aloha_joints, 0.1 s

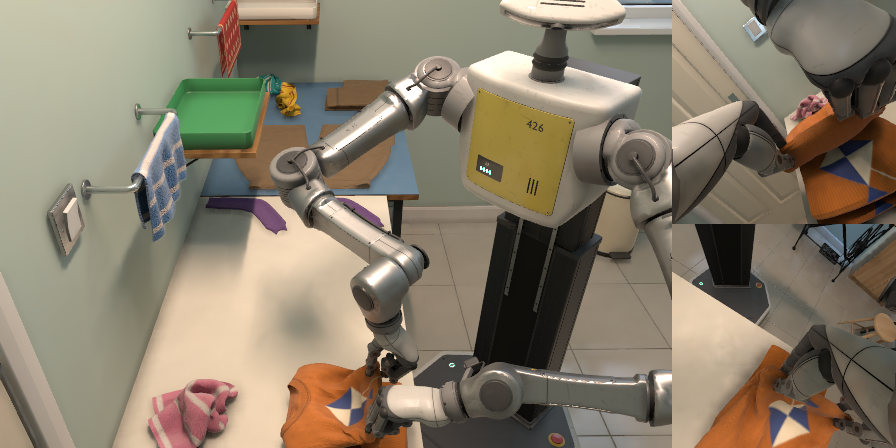R joints 68 25 -76 103 78 -80 -46, 536 27 102, 32 -32 -89, -63 64 -45, 0, tips 17 40 134, 17 60 135, 7 48 68, -11 46 60. L joints 31 52 -60 109 17 -21 40, 626 117 102, 31 -32 -90, -63 64 -44, 0, tips 17 -40 135, 18 -61 137, 7 -49 68, -11 -46 60. Torso joints 769. Base. Camera 1108 549 984, -55 -61 -57, -74 67 -1
[0.547, 0.899, -1.040, 1.911, 0.293, -0.375, 0.703, 0.00, 0.017, -0.040, 0.135, 0.018, -0.061, 0.137, 0.007, -0.049, 0.068, -0.011, -0.046, 0.060, 1.194, 0.436, -1.328, 1.793, 1.359, -1.396, -0.794, 0.00, 0.017, 0.040, 0.134, 0.017, 0.060, 0.135, 0.007, 0.048, 0.068, -0.011, 0.046, 0.060, 0.769, 0.000, 0.000, 0.000]

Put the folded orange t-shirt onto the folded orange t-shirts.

[0.429, 0.873, -0.962, 1.890, 0.210, -0.276, 0.678, 0.00, 0.019, -0.055, 0.130, 0.020, -0.046, 0.131, 0.007, -0.049, 0.068, -0.011, -0.046, 0.060, 1.196, 0.398, -1.381, 1.811, 1.279, -1.411, -0.719, 0.00, 0.018, 0.050, 0.131, 0.018, 0.052, 0.132, 0.007, 0.048, 0.068, -0.011, 0.046, 0.060, 0.769, 0.000, 0.000, 0.000]
